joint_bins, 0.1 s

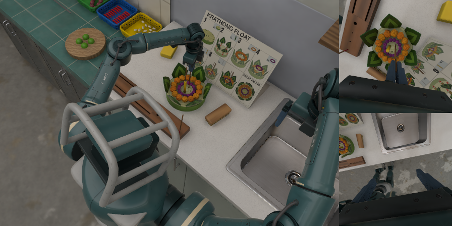R joints -12 146 39 72 -37 115 -159, 371 -305 1456, 0 0 -100, 0 -100 0, 110. L joints 104 24 -110 58 -72 85 -44, 601 206 1103, 0 0 -100, 96 27 0, 4. Torso joints 492. Base. Camera -86 -271 2109, 38 34 -86, 66 -75 0

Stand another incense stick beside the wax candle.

128 128 128 128 128 128 128 255 127 128 128 129 128 127 129 0 128 128 128 128
